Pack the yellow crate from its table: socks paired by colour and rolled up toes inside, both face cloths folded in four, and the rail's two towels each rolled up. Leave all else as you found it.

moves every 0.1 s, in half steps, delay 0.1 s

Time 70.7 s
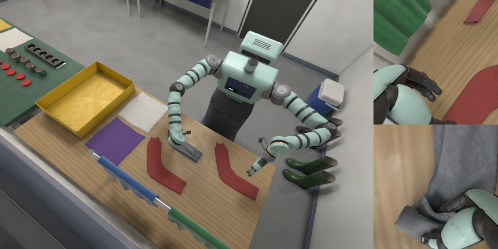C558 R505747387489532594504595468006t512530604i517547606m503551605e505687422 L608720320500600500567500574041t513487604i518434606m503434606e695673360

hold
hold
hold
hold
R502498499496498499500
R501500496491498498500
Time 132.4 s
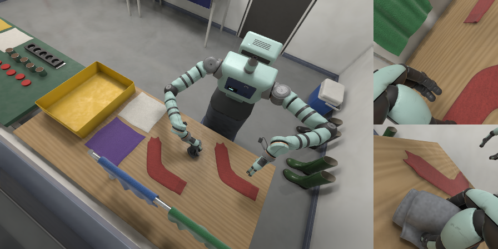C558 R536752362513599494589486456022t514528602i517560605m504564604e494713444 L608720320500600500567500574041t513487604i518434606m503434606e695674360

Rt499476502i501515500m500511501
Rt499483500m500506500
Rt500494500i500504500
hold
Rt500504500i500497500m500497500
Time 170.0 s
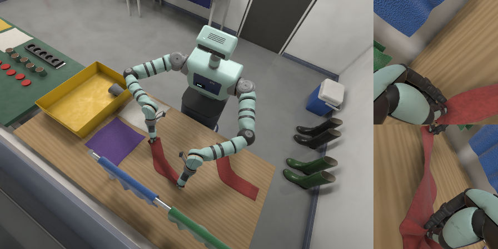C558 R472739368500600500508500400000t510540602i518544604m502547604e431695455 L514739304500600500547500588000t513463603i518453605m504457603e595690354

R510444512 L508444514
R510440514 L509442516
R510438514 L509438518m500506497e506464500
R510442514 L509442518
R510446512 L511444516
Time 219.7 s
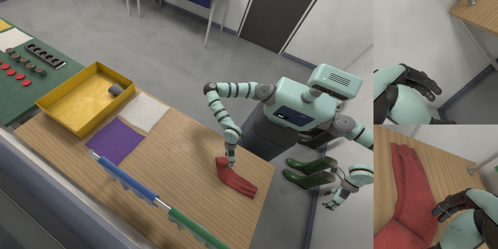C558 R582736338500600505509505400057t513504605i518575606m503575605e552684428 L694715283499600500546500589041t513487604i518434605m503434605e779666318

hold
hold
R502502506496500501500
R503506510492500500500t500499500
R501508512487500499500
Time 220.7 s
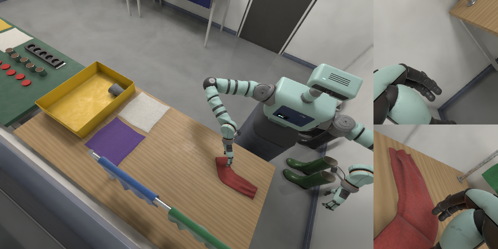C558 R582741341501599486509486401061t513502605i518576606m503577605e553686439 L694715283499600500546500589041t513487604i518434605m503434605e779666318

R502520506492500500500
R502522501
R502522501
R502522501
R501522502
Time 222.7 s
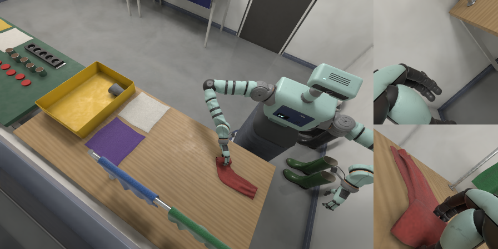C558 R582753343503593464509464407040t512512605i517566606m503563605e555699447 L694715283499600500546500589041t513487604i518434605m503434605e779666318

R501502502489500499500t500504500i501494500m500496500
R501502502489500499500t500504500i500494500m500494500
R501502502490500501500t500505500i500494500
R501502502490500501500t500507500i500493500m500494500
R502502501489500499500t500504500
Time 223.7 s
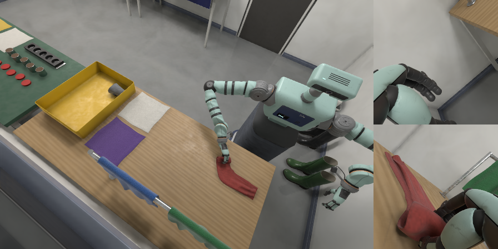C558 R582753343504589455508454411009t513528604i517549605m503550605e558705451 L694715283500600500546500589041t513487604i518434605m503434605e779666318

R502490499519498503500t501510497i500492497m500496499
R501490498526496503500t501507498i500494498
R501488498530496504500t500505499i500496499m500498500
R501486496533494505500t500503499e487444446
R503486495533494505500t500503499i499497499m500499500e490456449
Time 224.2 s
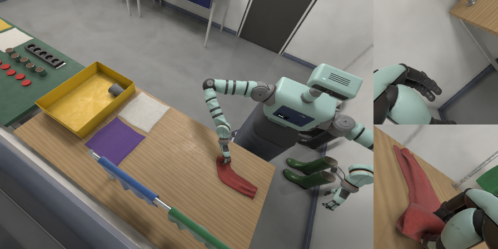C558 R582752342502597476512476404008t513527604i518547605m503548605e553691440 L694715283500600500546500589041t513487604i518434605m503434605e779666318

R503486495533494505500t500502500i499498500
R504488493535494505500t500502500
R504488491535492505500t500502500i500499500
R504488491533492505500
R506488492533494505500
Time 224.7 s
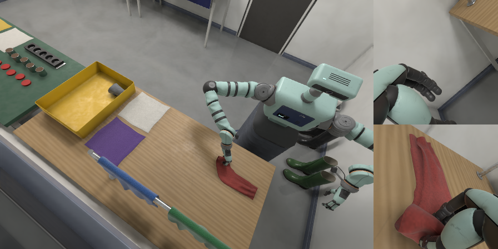C558 R582749341497600504518504402009t513526605i517547605m503548605e553687429 L694715283500600500546500589041t513487604i518434605m503434605e779666318

R506490490533494507500
R504494491533494507500
R504494491533494507500t500502500
R504496491533494507500
R504498491533494507500
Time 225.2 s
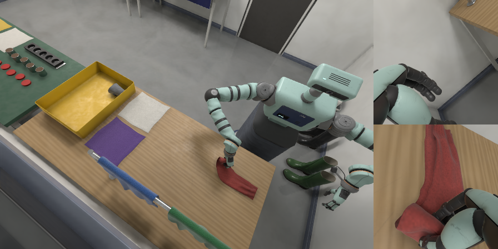C558 R583748339489592537523539411010t513525605i518547605m503548605e555685409 L694715283500600500546500589041t513487604i518434605m503434605e779666318

R506498492532494510500i500498500
R506498492530494512500
R504500493530494512500m500499500
R504500491530494512500t500503499
R506500490532494512500m500498500
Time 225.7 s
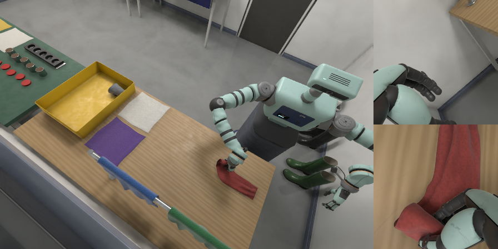C558 R583748337480577560523563426009t513525605i518547606m503548605e560684395 L694715283500600500546500589041t513487604i518434605m503434605e779666318

R504500491532492512500
R504500493530492512500
R506500492530494512500
R506500490530494512500
R504502493528494511500
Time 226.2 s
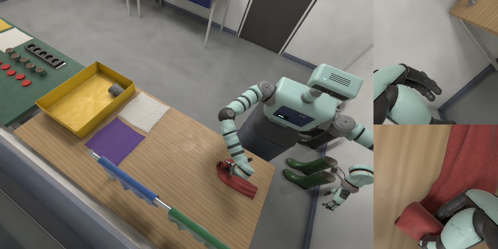C558 R584748335467550580518587453008t513526605i518547606m503547605e574684376 L694715283500600500546500589041t513487604i518434605m503434605e779666318

R503502495524494510500
R503500495519494507500
R501498498514496506500
R500498500507498504500
hold
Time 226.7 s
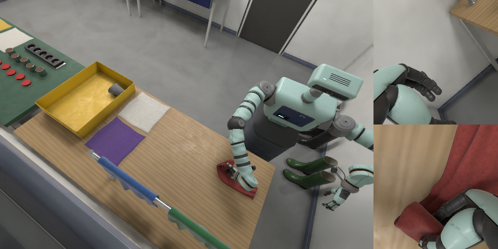C558 R585748333460531586512595471008t513526605i518547606m503547605e583686368 L695715283499600500546500589041t513487604i518434605m503434605e779666318

R501496504
hold
R501498502499500498500
R500500500497500497500
R501502498492500494500
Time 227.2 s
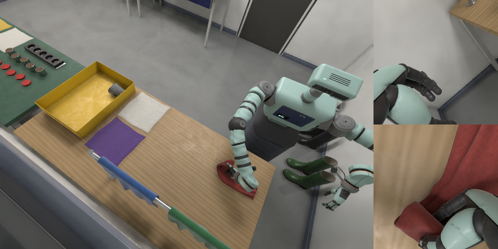C558 R585748333460531586513595472008t513526605i518547606m503547605e584686368 L695715283499600500546500589041t513487604i518434605m503434605e779666318

R500504494488500493500
R500504492484500494500
R500502494481500493500
R501500496483500492500
R501498498483500492500t500502500i500500499m500501500
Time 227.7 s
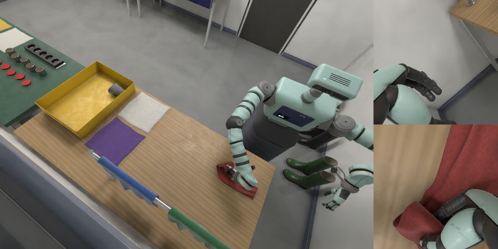C558 R585750330463545581519589459008t513526605i518547606m503547605e579687372 L695715283499600501546500589041t513487604i518434605m503434605e779666318

R502498499486500494500i500503500m500503500
R500496500488500493500t500498500i500508500m500508500
R499494502488500495500t500501500i500504500m501504500
R499494502488500495500t500496500i500507500m501507500
R501494502488500495500t500499500i500502500m500501500
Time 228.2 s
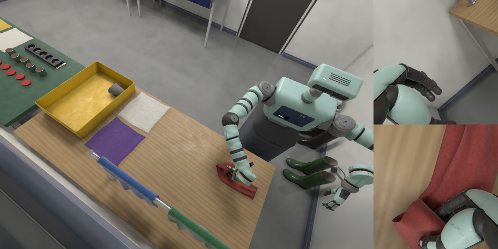C558 R586750329465557574524582448015t513525605i518552606m503553605e574686376 L694715283499600501546500589041t513487604i518434605m503434605e779666318

R501492502488502495500t500495500i500506500m500505500
R501492502488502495500t500499500i500501500m500501500
R502492499488500493500t500494500i500505500m500506500
R503490495488500493500t500499500i500501500m500501500
R506488490488500493500t500494500i500505500m500505500
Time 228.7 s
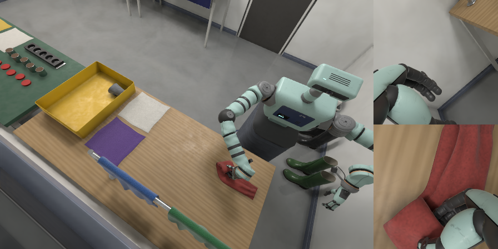C558 R586749328469567567528574439025t513521605i518558606m504558605e570686381 L694715283499600501546500589041t513487604i518434605m503434605e779666318

R507486488486500496500t500499500i500501500m500501500
R507484488486500494500t500494500i500505500m500506500
R506482490486500494500t500499500i500500499m500501500
R503484495486500494500t500494500i500506500m500505500
R502484499483500492500t500499500i500501500m500501500
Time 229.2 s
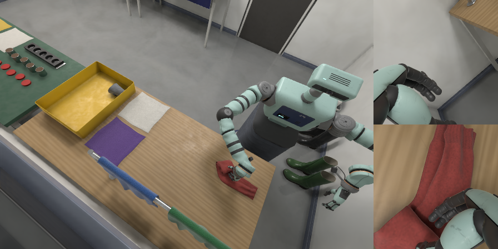C558 R588746324473577558532564430033t512516605i518562605m503563605e568685384 L694715283499600501546500589041t513487604i518434605m503434605e779666318

R501484502478500489500t500494499i500506500m500506500
R498482507474500489500t500499500i500501500m500501500
R496480509473500487500t500494500i500506500m500506500
R497480511473500487500t500498500i500502500m500501500
R496482514473500487500t501494500i500506500m500506500
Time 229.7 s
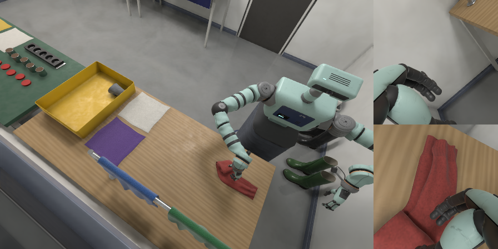C558 R588742324482590539538543418045t512511605i518568606m503568606e560686396 L694715283499600501546500589041t513487604i518434605m503434605e779666318

R494482514473500487500t501498500i500502500m500502500
R494480516474500489500t500494500i500506500m500506500
R493480519474500489500t500497500i500502500m500502500
R491482519476500488500t500494500i500505500m500505500
R493484519478500489500t500496500
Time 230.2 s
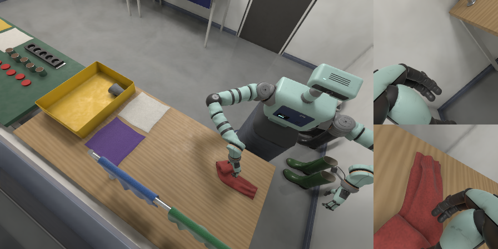C558 R586738327492599515542517411056t513505605i518574606m503574606e555688412 L694715283499600501546500589041t513487604i518434605m503434605e779666318

R495486518483500490500t500496500i500504500m500504500
R496490514488500493500
R498494507493500498500
hold
hold
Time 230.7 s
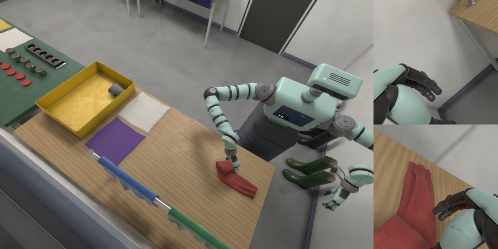C558 R585736330498600503542504410065t513501605i518578606m503578606e553688419 L694715283499600500546500589041t513487604i518434605m503434605e779666318

R500500508495502495500
R498502515488506493500
R496506522481506493500
R494510524477506492500
R494514523474508491500
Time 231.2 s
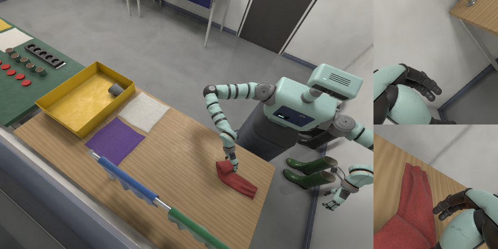C558 R584737333503600492539492408065t513500605i518578606m503578606e553689429 L694715283499600500546500589041t513487604i518434605m503434605e779666318

R493516521474510489500m500501500
R496516516476508490500
R499518513479506491500
R500520508486504494500
R501522504
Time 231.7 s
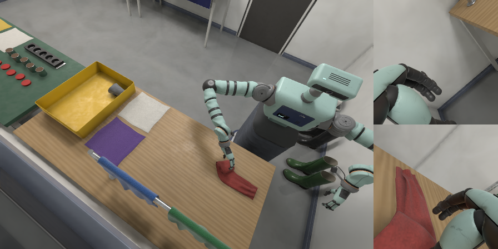C558 R583742336511595471531469410065t513500605i518578606m503579606e553692439 L694715283499600500546500589041t513487604i518434605m503434605e779666318

R502522499
R502524501
R502522501
R501520502
R501516502
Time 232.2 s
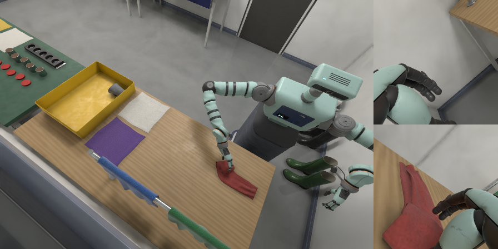C558 R583749336511595470530468410065t513500605i518578606m503579606e554696439 L694715283500600500546500589041t513487604i518434605m503434605e779666318

R501512502t500501500i500498500m500498500
R501506502496500499500t500504500
R502500501491500498500t501516500i499490500m500494499
R502498501491500498500t501528497i499482499m500490499
R501498502491500496500t502531495i499479498m500488499
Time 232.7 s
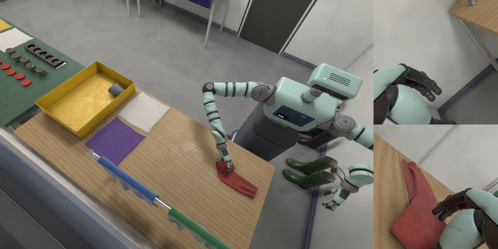C558 R583752336512593466530464412051t513509605i517572606m503575605e554698439 L694715283500600500546500589041t513487604i518434605m503434605e779666318

R501498502489500497500t502526492i500480496m500485498
R502500501491500496500t501515494m500487498
R502500501491500496500t500501499i500497499m500494499
R502498501489500497500t499489503i500504501m500501501
R502498501489500497500t499482504i500509502m500505502
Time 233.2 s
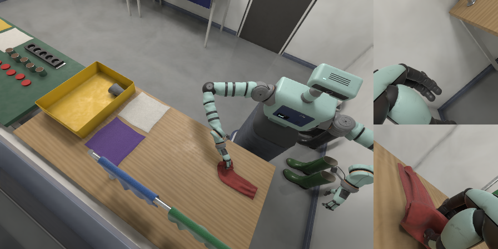C558 R583752336515590459529456415009t514534600i517554603m503558603e554699441 L694715283500600500546500589041t513487604i518434605m503434605e779666318

R502498501491500496500t499486504i501506502m500502502
R502500501491500498500m500500501
R501500502491500498500t500501501i500498500m500498500
R501500502491500496500t500506500
R502500501489500497500t501516497i499491498m500496499
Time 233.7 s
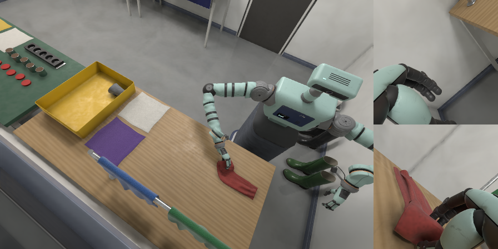C558 R583752336518585450527447420028t513519605i518560605m503560605e558710446 L694715283499600500546500589041t513487604i518434605m503434605e779666318

R502498501489502497500t502525492i500485496m500492498
R501498502491502496500t503528488i500481494m500490497
R501498502498500499500t502520491m500491497
R502496499507500502500t502515493i499488496m500494498
R505492496512500505500t501512495i499490497m501495499
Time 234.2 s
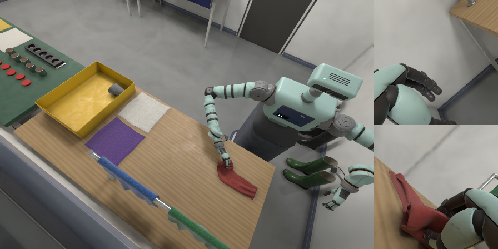C558 R584753335520581445526442423006t513534602i518551604m503554604e560714447 L694715283500600500546500589041t513487604i518434605m503434605e779666318

R504490499514498506500t501509497i499492498m501496500
R501490502521498507500t500505499i499494499m500497500
R501488502526496509500t500503499i499496499m500498500
R501486498529494513500t500502500i500497500
R503486495533494515500t500501500i500498500m500499500
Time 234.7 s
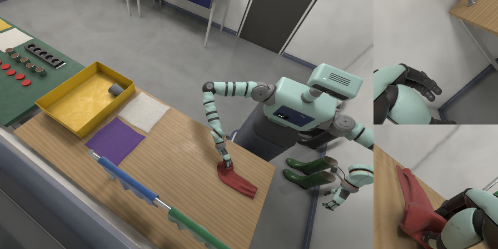C558 R584751335514591462532459414008t513531603i517551605m504553605e553695438 L694715283500600500546500589041t513487604i518434605m503434605e779666318

R505486495535492515500t500501500i500499500
R506484492535492515500t500501500
R506484492533492515500t500501500
R506486492533492515500t499500500i501500500
R508488492533492515500
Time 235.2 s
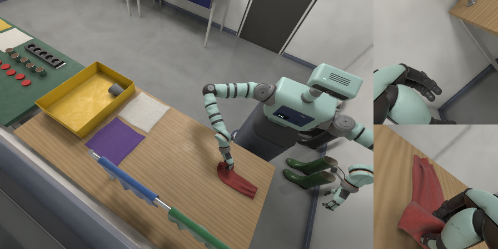C558 R584749334502599490541490409010t513529604i517551605m503552605e553691428 L694715283500600500546500589041t513487604i518434605m503434605e779666318

R508488492535492515500m500500501
R506488492535492515500
R506490490533492515500i499500500
R506494490534492517500
R506496492532492518500
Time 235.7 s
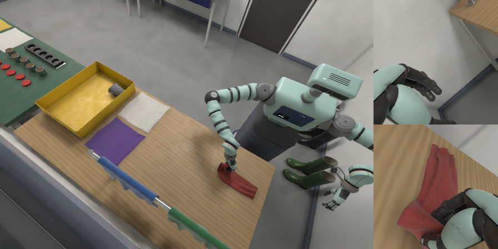C558 R585747332486596525547528416011t512529604i518552605m503553606e556687407 L694715283500600500546500589041t513487604i518434605m503434605e779666318

R508498492531492520500
R508498492531492520500
R509498493531492522500
R509500493529492523500
R508500492529492523500
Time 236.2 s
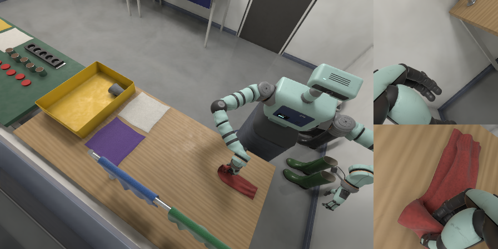C558 R586746330466580550544560433011t512529604i517552605m503553606e564684389 L694715283500600500546500589041t513487604i518434605m503434605e779666318

R508500492529492523500
R506500492529492521500
R506500492529492521500
R508500492529492523500
R509502493529492523500
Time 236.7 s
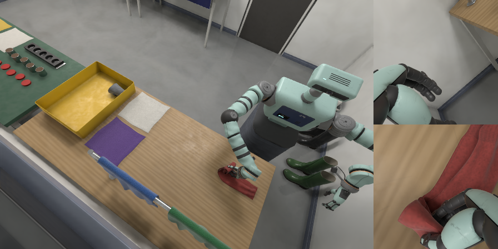C558 R587747328449557564534582454011t512529604i517552605m503553606e575683375 L694715283500600500546500589041t513487604i518434605m503434605e779666318

R507502494526492520500
R505500495522492519500
R503500497519494515500
R504500499513496511500
hold
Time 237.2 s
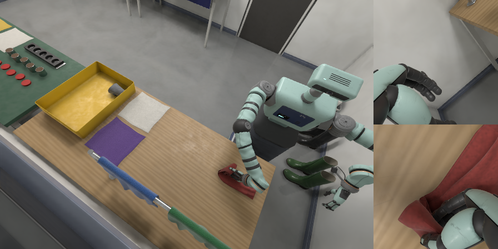C558 R589747326436530571520595478011t512529604i517552605m503553606e590685364 L695715283499600500546500589041t513487604i518434605m503434605e779666318

R499496502501498502500
R499496504
R501498504500500500500
hold
hold
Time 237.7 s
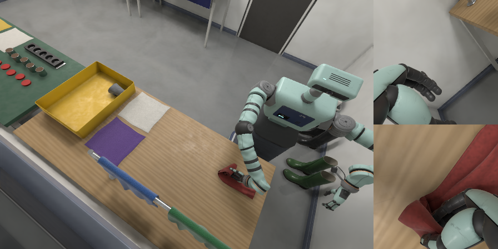C558 R589747326435526571517597480011t512529604i517552605m503553606e592685363 L694715283499600500546500589041t513487604i518434605m503434605e779666318

hold
hold
R497496505
hold
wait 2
R500502500496500495500
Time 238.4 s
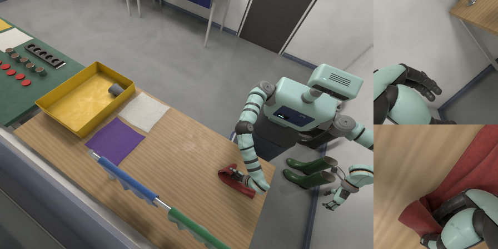C558 R589747326435526571517597480011t512529604i517552605m503553606e591685363 L695715283499600501546500589041t513487604i518434605m503434605e779666318

R501504498492498492500
R501504498488498489500
R503506495485500485500
R503504495481500485500
R501502498481500485500t501500500
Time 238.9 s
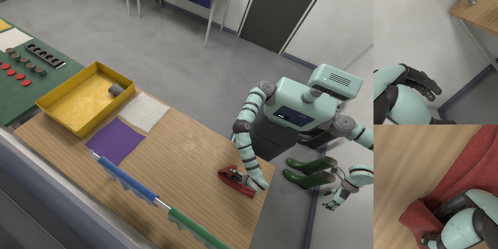C558 R589749324438539568527592471011t512529604i517552605m503552606e586686366 L695715283499600501546500589041t513487604i518434605m503434605e779666318

R500500500485500485500t500499500m500501499
R501496502488502487500t500497500i500501500
R501494502488502489500t500493500i500505500m500505500
R501494502489500491500t500496500i500502500m500502500
R499494502490500493500t500493500i500506500m500506500
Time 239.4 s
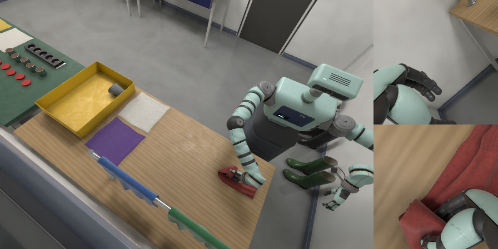C558 R590750323443554562537584460016t512526604i517554605m503554605e581686370 L695715283499600501546500589041t513487604i518434605m503434605e779666318

R499494502492500492500t500497500i500502500m500502500
R501494502492500492500t500493500i500507500m500507500
R501492502490500493500t500498500i500502500m500502500
R502490499489500491500t500494500i500506500m500506500
R505490496491500490500t500498500i500502500m500502500
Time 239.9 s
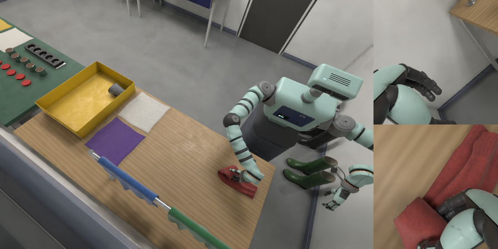C558 R590749323448565556544576452030t512518604i517561605m503561605e575686375 L694715283499600501546500589041t513487604i518434605m503434605e779666318

R509488493489500491500t501494500i500505500m500505500
R510486491488500489500t501498500i500502500m500502500
R512484490488500489500t500495500i500505500m500505500
R510484493489500491500t500498500i500502500m500502500
R505484496488500489500t500495500i500505500m500505500
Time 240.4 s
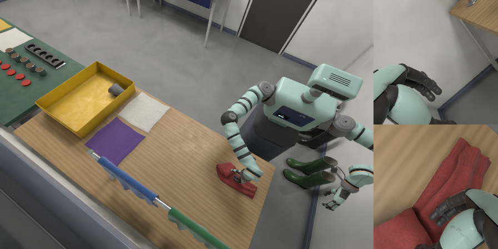C558 R593746320455575549551566445041t513513604i518566605m503567605e573685377 L694715283499600501546500589041t513487604i518434605m503434605e779666318

R502484499486500487500t500498500i500502500m500502500
R499484502483500484500t500495500i500505500m500505500
R498482507480500481500t500498500i500502500m500502500
R494482508478500479500t500495500i500505500m500505500
R493482510478502479500t500498500i500502500m500502500
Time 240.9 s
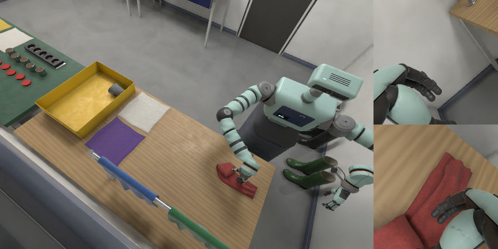C558 R594743319467587536560549436051t513508604i518571605m503571605e566687386 L694715283499600501546500589041t513487604i518434605m503434605e779666318

R493480510478502479500t500495500i500505500m500505500
R491480511478500479500t500497500i500502500m500502500
R490480515478500481500t500495500i500504500m500504500
R488482516480500481500t500497500i500502500m500502500
R488482516480500481500t500496500i500504500m500504500
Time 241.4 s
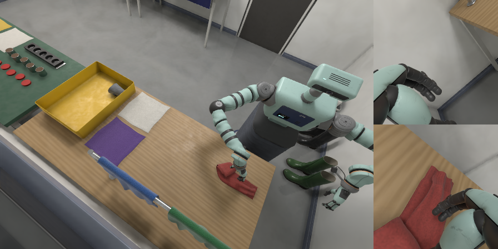C558 R592739321483597518565525429060t512503604i518576605m503576605e560689397 L694715283499600501546500589041t513487604i518434605m503434605e779666318

R488484516482500482500
R490486515486500487500t500497500i500503500m500503500
R493488512489500491500
R496494507
hold
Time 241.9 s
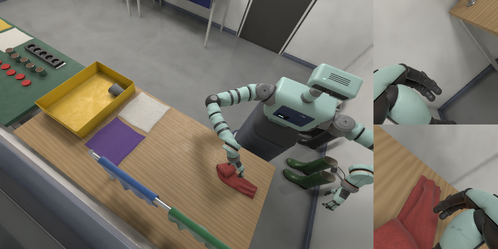C558 R589735324497600503568504426070t512498604i518581606m503580605e556692409 L694715283499600500546500589041t513487604i518434605m503434605e779666318

hold
hold
R501496502
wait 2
R502498501
hold
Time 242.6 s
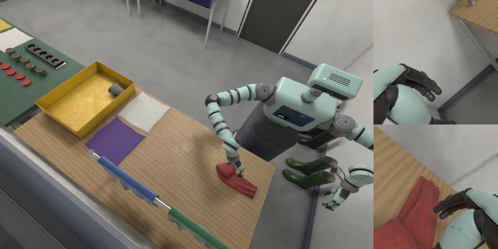C558 R589735324497600503568504426070t512498604i518581606m503580605e556692409 L694715283500600500546500589041t513487604i518434605m503434605e779666318

hold
hold
R495500512492506494500t500501500i500499500m500499500
R489502522485512492500i500498500
R488502524485514492500t500505500m500498500
R488504522485514492500t500501500
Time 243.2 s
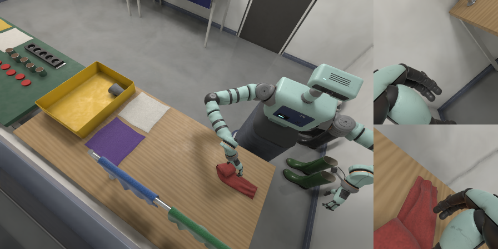C558 R588736326501600496563496423068t512499604i518579606m503580605e554693417 L694715283499600501546500589041t513487604i518434605m503434605e779666318

R489504520485514492500t500504500i500498500m500498500
R490504517487514491500t500499500i500499500
R492506517487514489500
R492506517485514490500t500501500
R492506517485514492500t500501500i500499500m500499500e500500537
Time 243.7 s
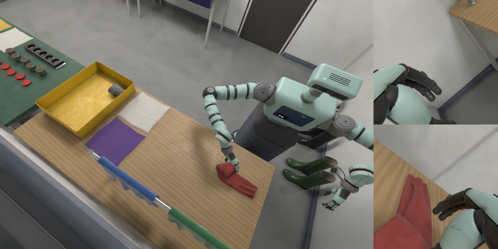C558 R585738330509598482551480416064t512501605i518578605m503578605e553694429 L694715283499600501546500589041t513487604i518434605m503434605e779666318

R494506516485514492500
R496508514485514492500t500504500i500498500m500498500
R496508509485512492500t500501500
R498508507485512492500t500504500i500498500
R498510507487512491500t500499500i500499500
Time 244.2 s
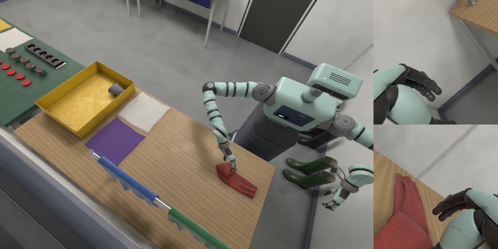C558 R584740333513594467538465415060t513504605i518576605m503576605e554695438 L694715283499600500546500589041t513487604i518434605m503434605e779666318

R502514506492508494500
R503518503
R502522501
R501524502
R501522502
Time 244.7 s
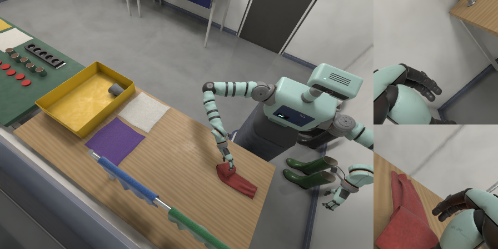C558 R584746334515591462532459415060t512503605i518575605m503576605e554699439 L694715283500600500546500589041t513487604i518434605m503434605e779666318

R501520502
R502518501
R502512501t500502500i500498500m500497500
R501506502498500501500t500504500m500499500
R501500502496500499500t501511500i500494500m500497500
